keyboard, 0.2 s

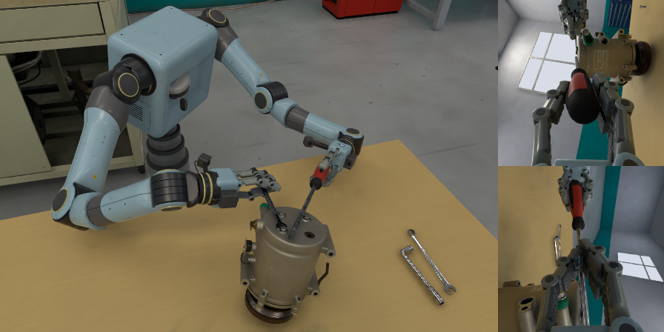R 59 611 643, 90 27 36, 23 -96 14, 0. L 183 664 740, -50 -22 -83, -15 97 -17, 30. Camera 824, 1 65 76, 100 -1 0

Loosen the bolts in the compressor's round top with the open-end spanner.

R> f1 L> x29
